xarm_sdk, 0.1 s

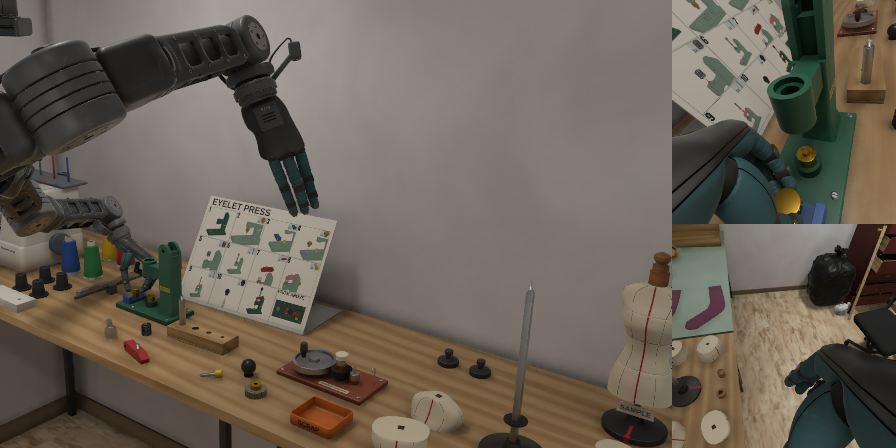R 578 12 526, 25 40 -88, 28 -90 -33, 96, tips 15 -12 123, 21 106 124, 4 106 125, -13 107 122. L 171 774 48, -9 -29 -95, -99 -2 10, 21, tips 16 -28 124, 24 -63 125, 6 -65 125, -10 -42 56. Base. Camera 543 -1082 784, 8 96 -28, 100 -8 3
right.set_servo_cartesian([578.0, 12.2, 526.1, -159.4, -19.8, 9.9])
right.set_gripper_position(850)
right.move_thumb(14.9, -12.0, 123.1)
right.move_index(21.1, 105.7, 124.2)
right.move_middle(3.9, 106.3, 125.3)
right.move_ring(-12.5, 106.7, 121.6)
left.set_servo_cartesian([170.9, 773.6, 48.5, 173.9, -16.9, -86.8])
left.set_gripper_position(184)
left.move_thumb(15.7, -28.1, 124.1)
left.move_index(23.7, -63.2, 125.3)
left.move_middle(6.0, -64.5, 125.0)
left.move_ring(-9.9, -42.3, 56.4)
base.move(0.0, 0.0, 0.0)

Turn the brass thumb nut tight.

right.set_servo_cartesian([577.9, 12.4, 526.0, -159.4, -19.8, 9.9])
left.set_servo_cartesian([170.7, 774.7, 49.5, 173.9, -16.9, -84.3])
left.set_gripper_position(60)
left.move_thumb(15.7, -31.1, 124.1)
left.move_index(23.7, -62.2, 125.3)
left.move_middle(6.0, -63.5, 124.9)
left.move_ring(-9.9, -41.5, 56.7)
